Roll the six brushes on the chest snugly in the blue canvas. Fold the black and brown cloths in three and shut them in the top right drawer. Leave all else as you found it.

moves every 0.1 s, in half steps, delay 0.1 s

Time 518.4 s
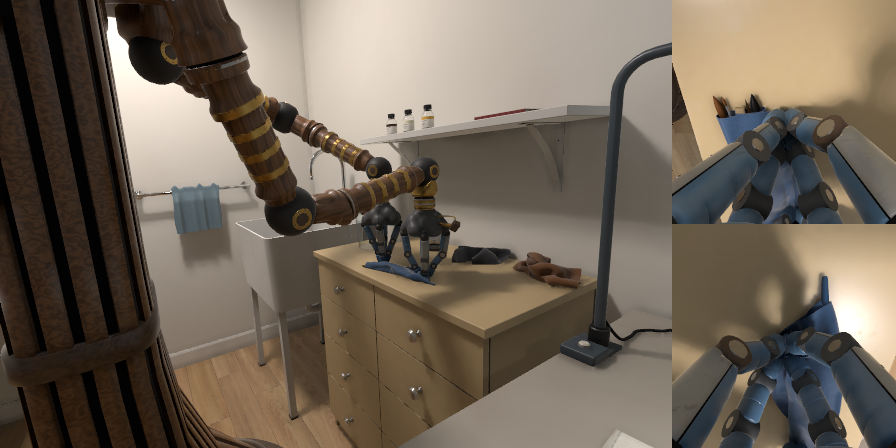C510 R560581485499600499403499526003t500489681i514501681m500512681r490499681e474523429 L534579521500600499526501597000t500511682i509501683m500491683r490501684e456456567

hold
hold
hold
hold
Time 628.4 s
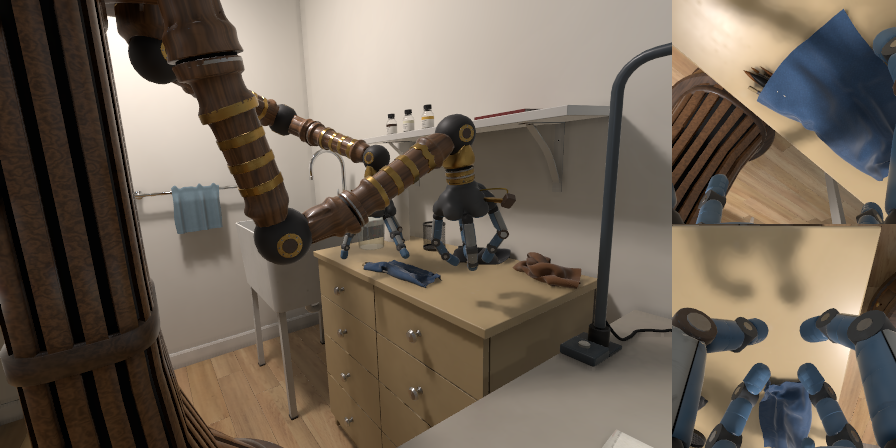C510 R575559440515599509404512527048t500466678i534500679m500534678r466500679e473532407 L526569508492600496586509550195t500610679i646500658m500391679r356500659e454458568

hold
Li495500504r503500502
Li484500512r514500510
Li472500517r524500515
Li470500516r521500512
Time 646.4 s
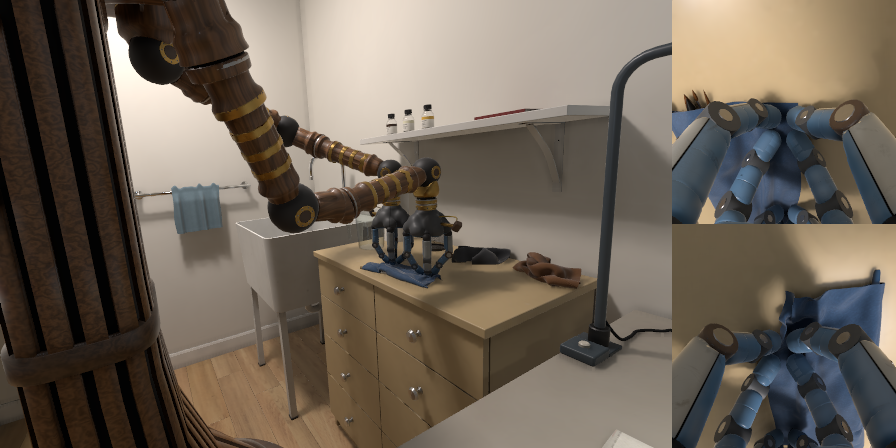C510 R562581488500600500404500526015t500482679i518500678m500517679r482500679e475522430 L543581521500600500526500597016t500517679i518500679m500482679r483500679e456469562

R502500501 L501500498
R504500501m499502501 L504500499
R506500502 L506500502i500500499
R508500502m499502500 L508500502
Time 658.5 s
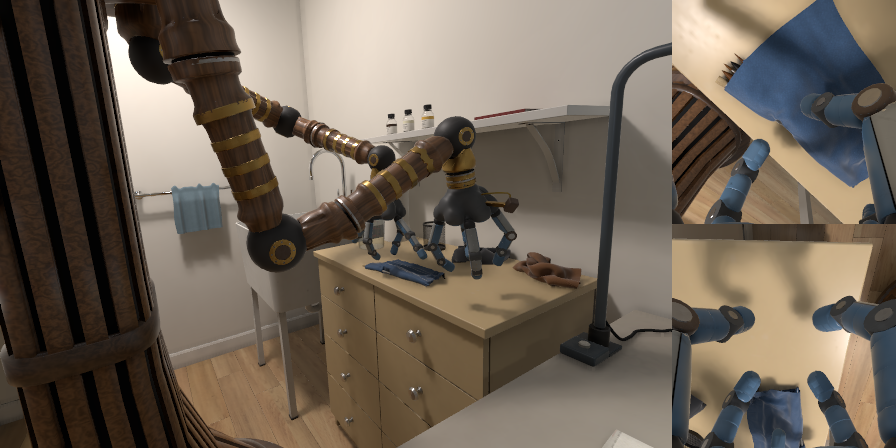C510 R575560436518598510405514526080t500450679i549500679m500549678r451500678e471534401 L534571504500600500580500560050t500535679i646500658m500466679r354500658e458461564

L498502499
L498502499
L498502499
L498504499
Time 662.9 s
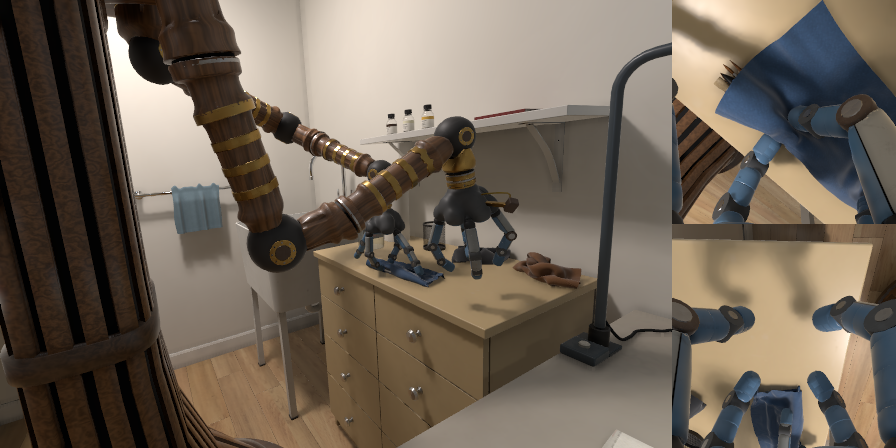C510 R575560436518598510405514526080t500450679i549500679m500549678r451500678e471534402 L533581504500600500580500560017t500519676i628500672m500483676r366500667e458466561

Li501500500r508500505
Lm500503499r508500505
Li503500498r508500505
Li499500500r509500505
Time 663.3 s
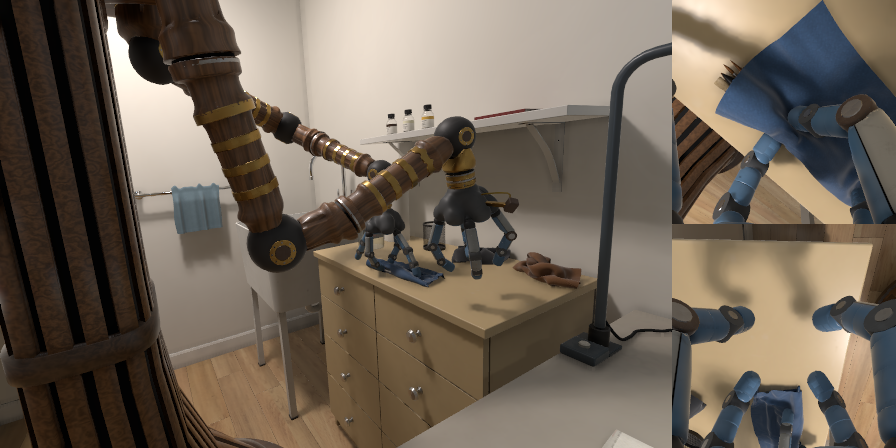C510 R575560436518598510405514526080t500450679i549500679m500549678r451500678e471534402 L533581504500600500580500560016t500519676i629500671m500483676r376500673e458466561

Li497500502r509500504
Lr507500503
Li496500502
Li499500500
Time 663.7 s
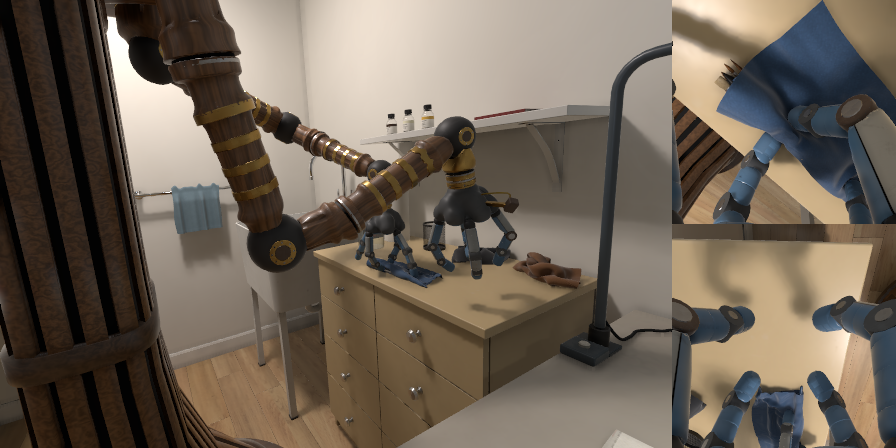C510 R575560436518598510405514526080t500450679i549500679m500549678r451500678e471534402 L533581504500600500580500560016t500519676i626500673m500483676r383500676e458466561

Li499500500
Li497500501
Li495500502
L498498499i495500502
Li495500502
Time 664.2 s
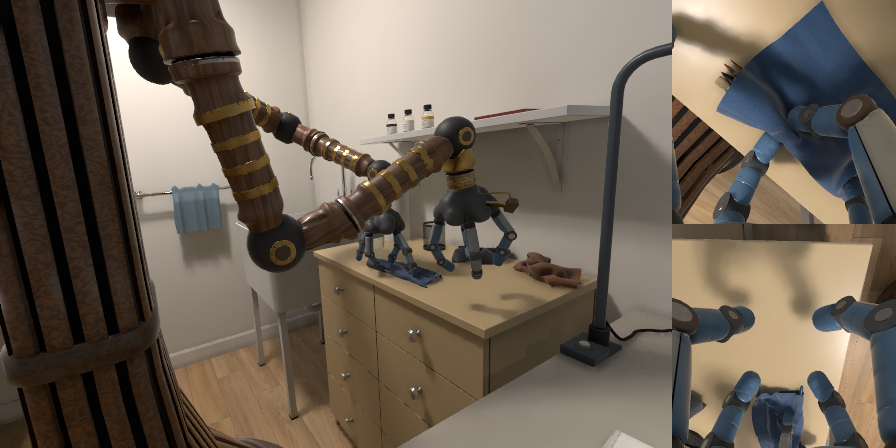C510 R575560436518598510405514526080t500450679i549500679m500549678r451500678e471534402 L533581504500600500580500560016t500519676i620500675m500483676r383500676e458466561

Li496500502
L498496499
Li498500501
hold
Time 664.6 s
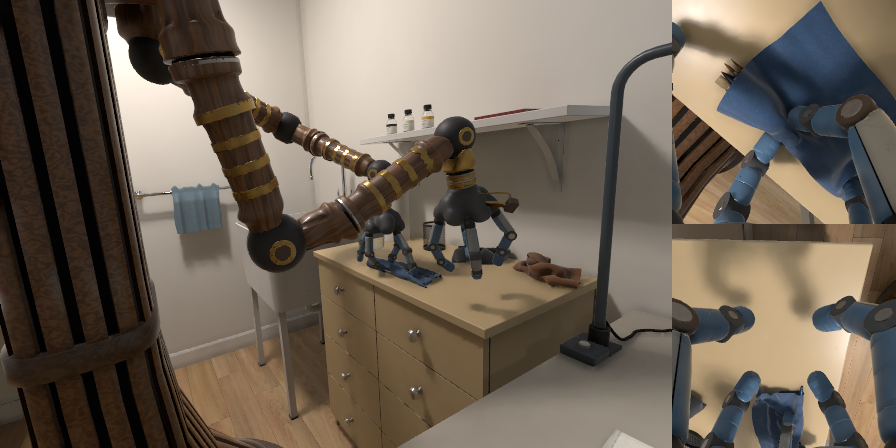C510 R575560436518598510405514526080t500450679i549500679m500549678r451500678e471534402 L533581504500600500580500560016t500519676i616500677m500484676r383500676e458466562

Lt500499500
L498496499
hold
Lt500499500m500502499
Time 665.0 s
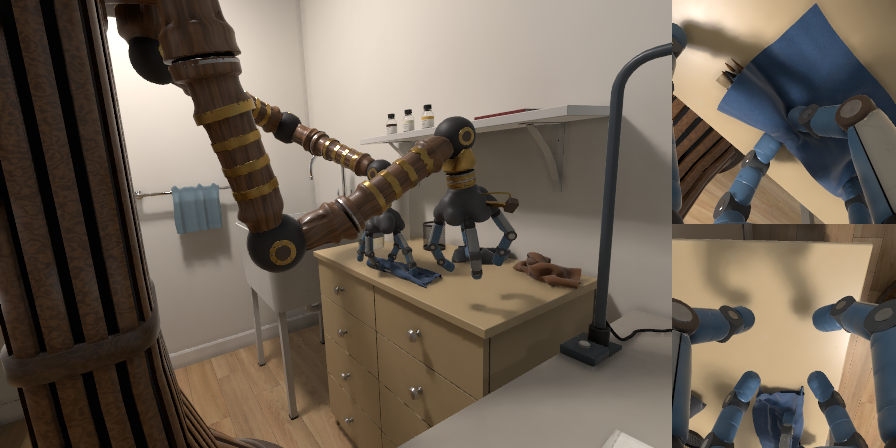C510 R575560436518598510405514526080t500450679i549500679m500549678r451500678e471534402 L533580504500600500580500560015t500518676i616500677m500484675r384500676e458466562

hold
hold
Lt500498499
Lm500503499
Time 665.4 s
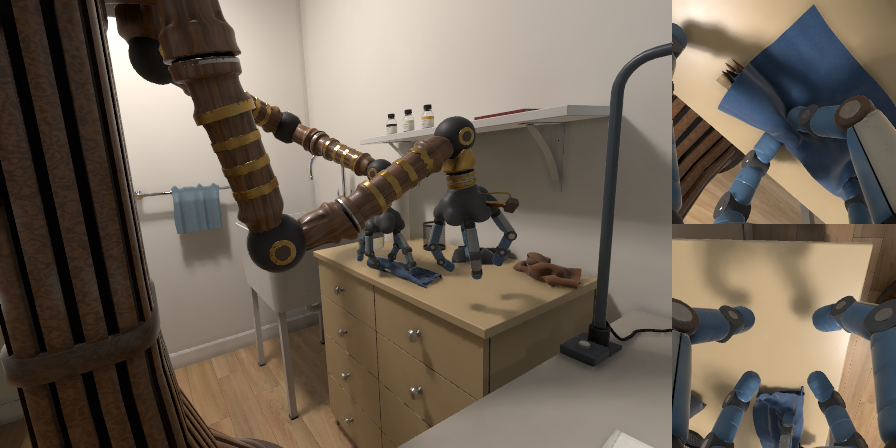C510 R575560436518598510405514526080t500450679i549500679m500549678r451500678e471534402 L533580504500600500580500560014t500518676i616500677m500484675r384500676e458466562

hold
Lt500499500
hold
hold
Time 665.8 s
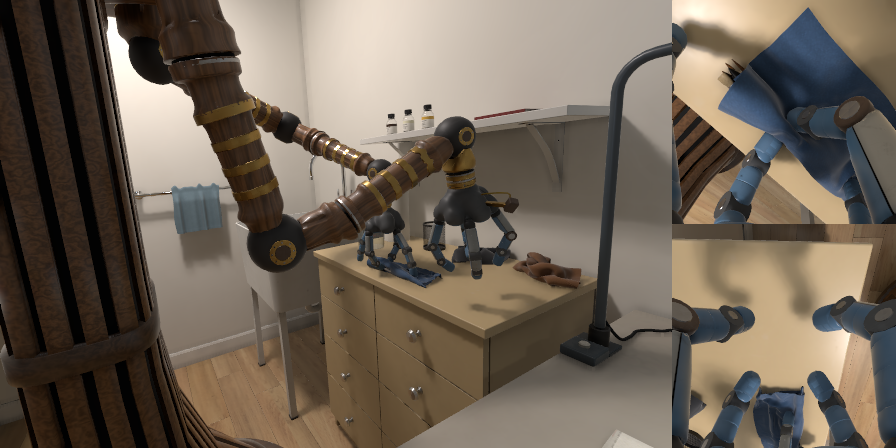C510 R575560436518598510405514526080t500450679i549500679m500549678r451500678e471534402 L533580504500600500580500560012t500517676i616500677m500485675r384500676e458466562

Lt500499500
hold
hold
Lt500498499m500503499
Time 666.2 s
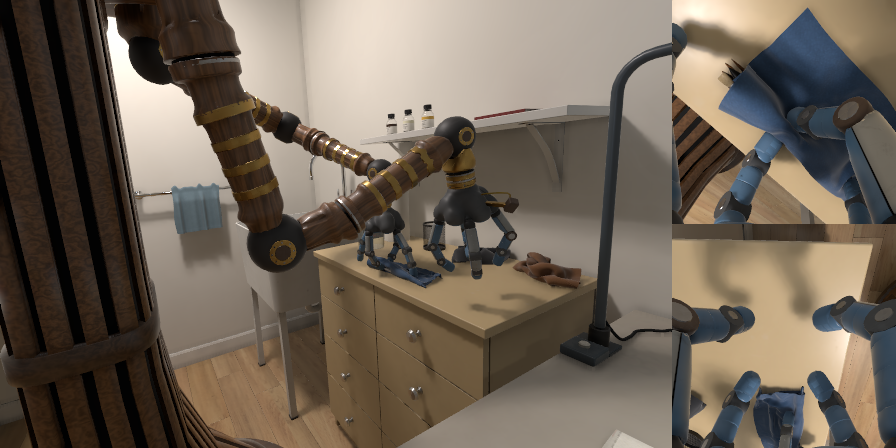C510 R575560436518598510405514526080t500450679i549500679m500549678r451500678e471534402 L533580504500600500580500560012t500517677i616500677m500485675r384500676e458466562

hold
hold
hold
hold
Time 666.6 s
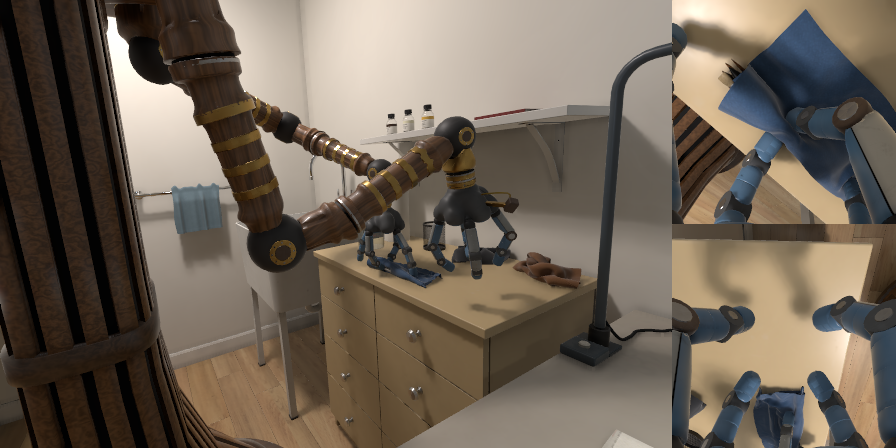C510 R575560436518598510405514526080t500450679i549500679m500549678r451500678e471534402 L533580504500600500580500560011t500516676i616500677m500485676r384500676e458466562

hold
hold
hold
hold
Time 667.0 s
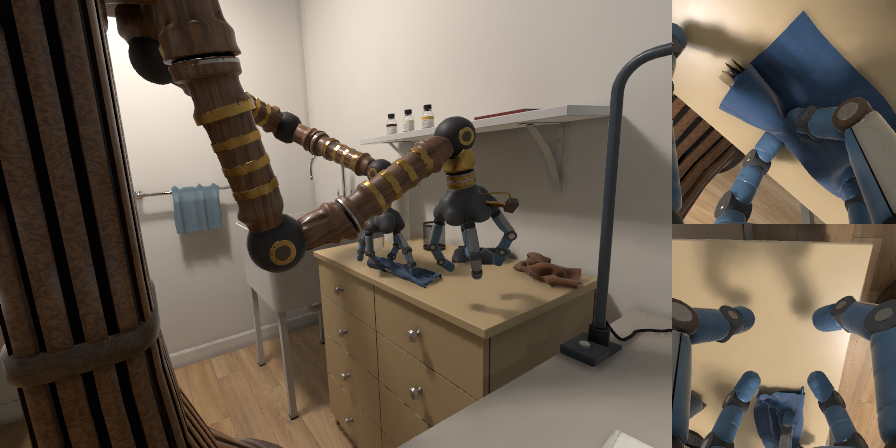C510 R575560436518598510405514526080t500450679i549500679m500549678r451500678e471534402 L533580504500600500580500560011t500516676i616500677m500486676r384500676e458466562

hold
hold
hold
hold
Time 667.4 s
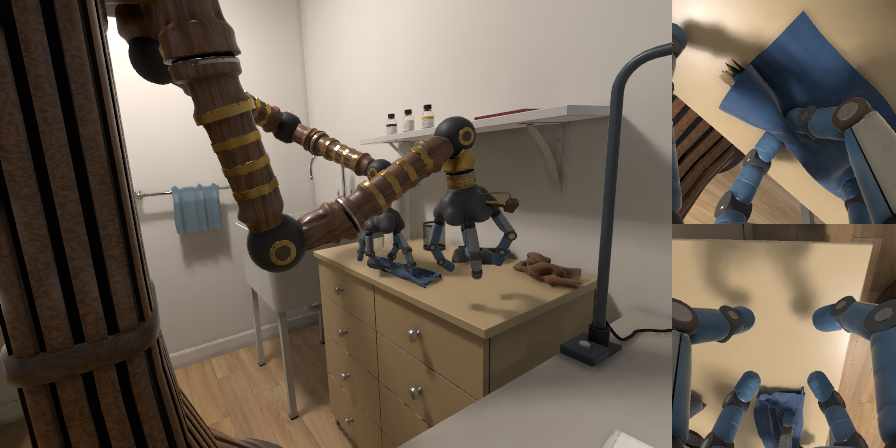C510 R575560436518598510405514526080t500450679i549500679m500549678r451500678e471534402 L533580504500600500580500560010t500516676i616500677m500486676r384500676e458466562

hold
hold
hold
hold
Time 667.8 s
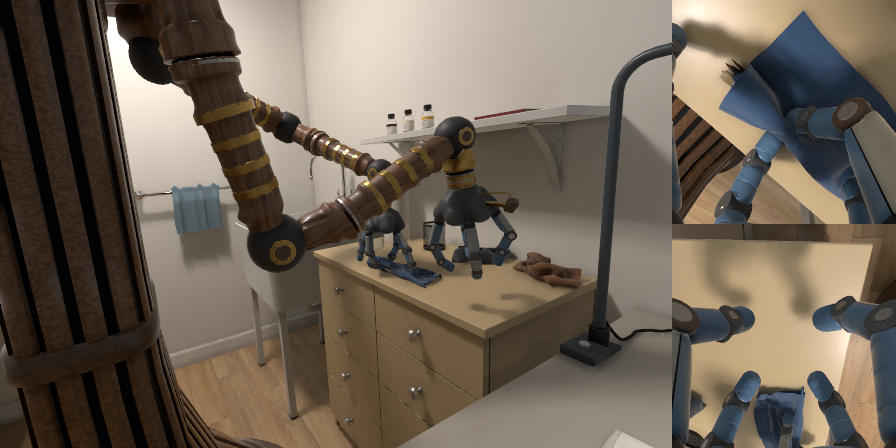C510 R575560436518598510405514526080t500450679i549500679m500549678r451500678e471534402 L533580504500600500580500560010t500516676i616500677m500486676r384500676e458466562

hold
hold
hold
hold
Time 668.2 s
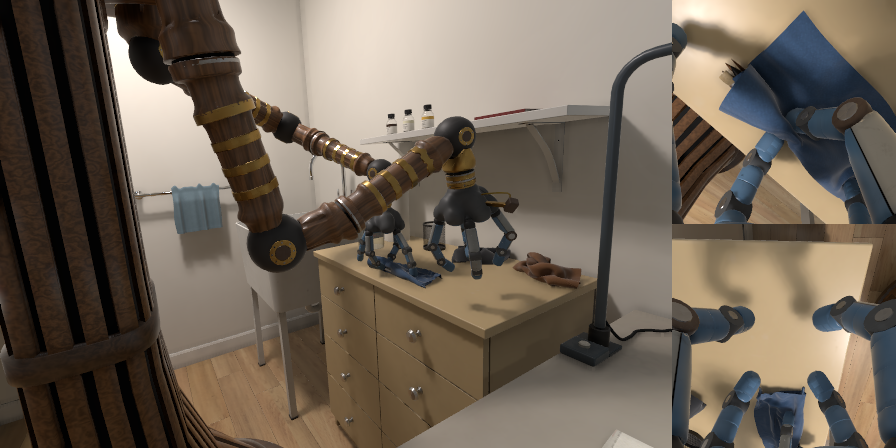C510 R575560436518598510405514526080t500450679i549500679m500549678r451500678e471534402 L533580504500600500580500560009t500516676i616500677m500487675r384500676e458466562

hold
hold
hold
hold
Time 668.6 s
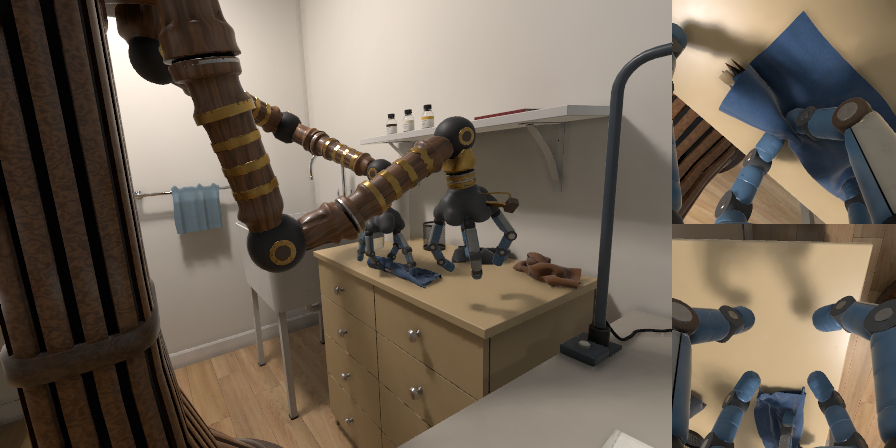C510 R575560436518598510405514526080t500450679i549500679m500549678r451500678e471534402 L533580504500600500580500560009t500516676i616500677m500487675r384500676e458466562

hold
hold
hold
hold
hold
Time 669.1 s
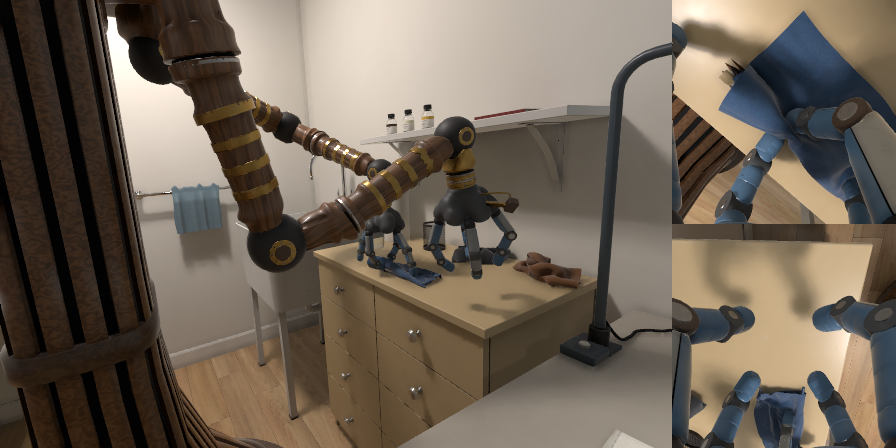C510 R575560436518598510405514526080t500450679i549500679m500549678r451500678e471534402 L533580504500600500580500560009t500516676i616500677m500487675r384500676e458466562

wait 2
Li502500499r498500499
Lr497500498
Lr496500498
Li502500499r496500498
Li502500499r495500498
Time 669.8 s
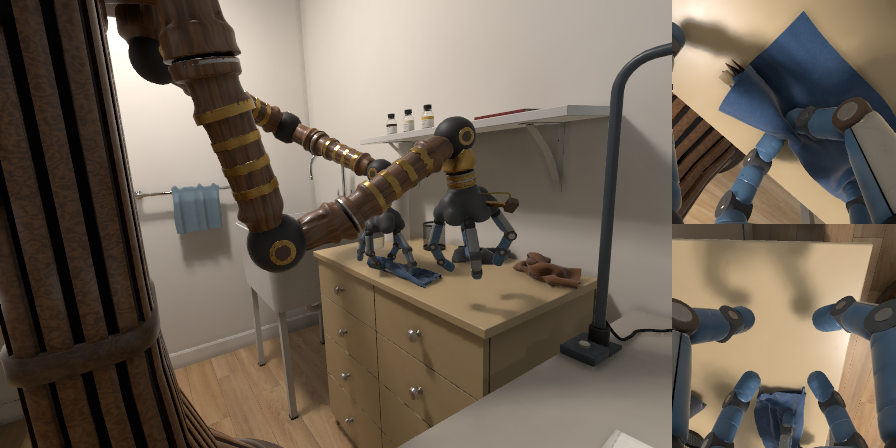C510 R575560436518598510405514526080t500450679i549500679m500549678r451500678e471534402 L533580504500600500580500560009t500516676i618500676m500487675r379500674e458466562

hold
Li502500499r497500498
Li502500499
Lr498500499
Li502500499r497500498
hold
Li502500499
Lr497500498
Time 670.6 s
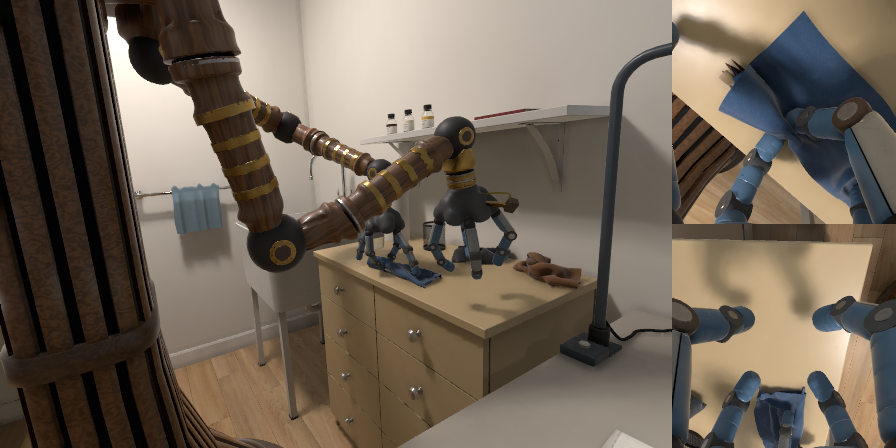C510 R575560436518598510405514526080t500450679i549500679m500549678r451500678e471534402 L533580504500600500580500560009t500516676i622500674m500487675r373500670e458466562

Li502500499
L498494499r497500498
L498490499i502500499r497500498
L500488500r497500498
L501486498i502500499r497500498
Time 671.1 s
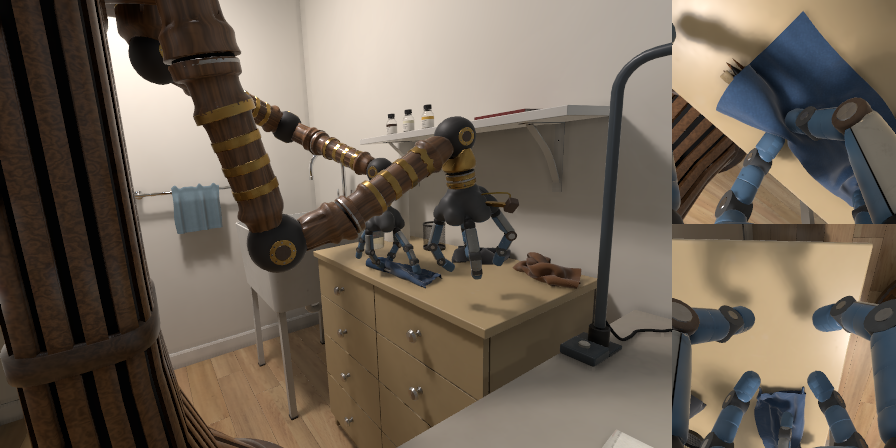C510 R575560436518598510405514526080t500450679i549500679m500549678r451500678e471534402 L533578504500600500580500560008t500515676i623500673m500488675r369500668e458465562

L499484498r497500498e506488500
L498484499i502500499r497500498
L498484499
L498484499i502500499r498500498
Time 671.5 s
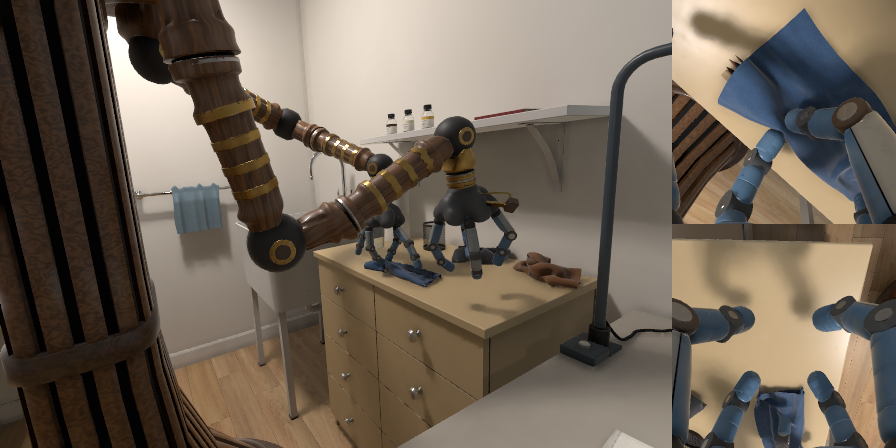C510 R575560436518598510405514526080t500450679i549500679m500549678r451500678e471534401 L533576504500600500580500560008t500515676i625500672m500488675r367500666e458463563

L498484499r498500498
L498484499i502500499r498500498
L499484498r496500497
L499484498i502500499r496500497
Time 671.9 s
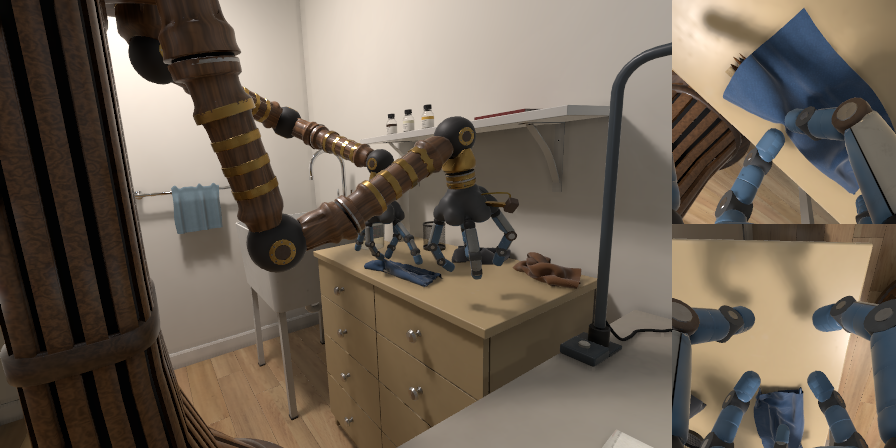C510 R575560436518598510405514526080t500450679i549500679m500549678r451500678e471534401 L533572504500600500580500560008t500515676i627500672m500488675r364500664e458461564

L498486499r496500497
L498488499i502500499r497500498
L499490498i502500499
L499492498
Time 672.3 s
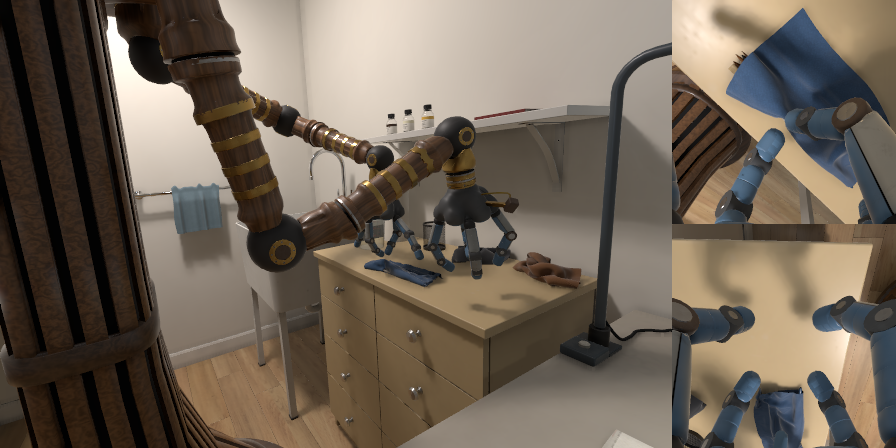C510 R575560436518598510405514526080t500450679i549500679m500549678r451500678e471534402 L533570504500600500580500560008t500515676i629500670m500488675r360500661e458460564

L498496499i502500499
hold
Li502500499
Li502500499
L502498501t500505503i514500489m500493504r494500497
L507498504t500502501i511500491m500498501r495500498
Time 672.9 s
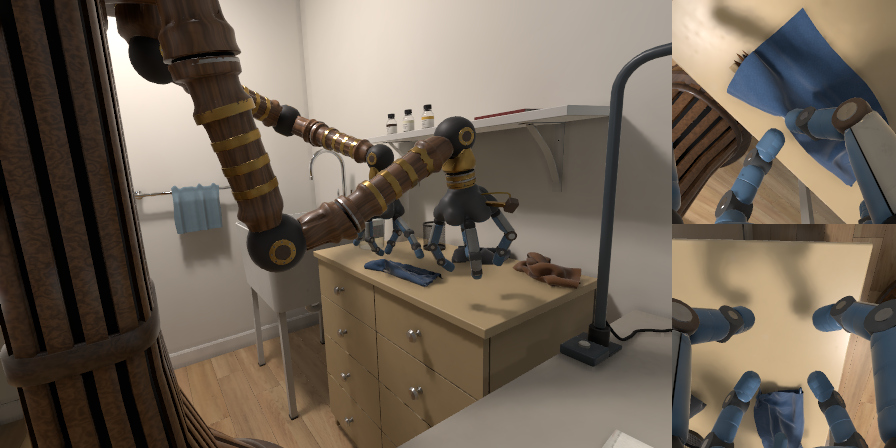C510 R575560436518598510405514526080t500450679i549500679m500549678r451500678e471534402 L533570504500600500580500560008t500515676i633500668m500488675r359500661e458460564

L514500510500502500500t500503503i510500491m500495504r496500498
L519500514500504500500t500500501m500499501
L522502517500504500500t500497499i499500501m500504498r503500502
L525502520500504500500t500499500i502500499m500501500r500500499e514498489
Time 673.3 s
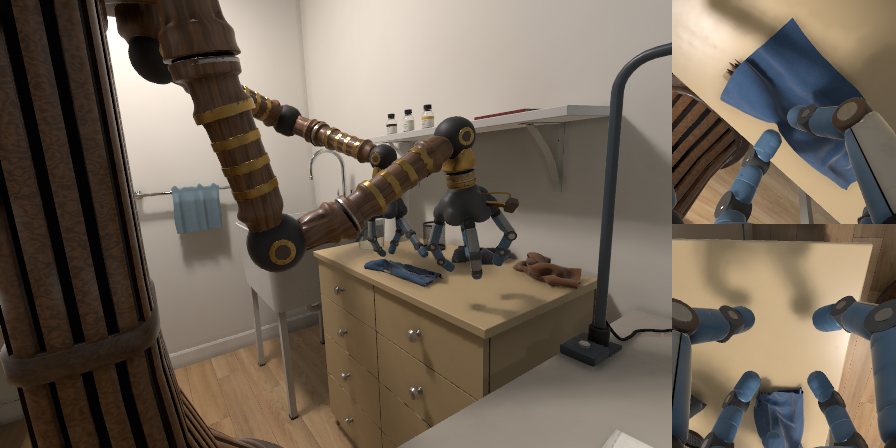C510 R575560436518598510405515526080t500450679i549500679m500549678r451500678e471534401 L537570507500600500581500558016t500518679i645500658m500483678r355500659e459460563

L525504520500504500500m500498501r497500497e514498489
L525504520501504498500r497500497e512502489
L525508520501504498500i501500499e512506487
L527514521r497500497
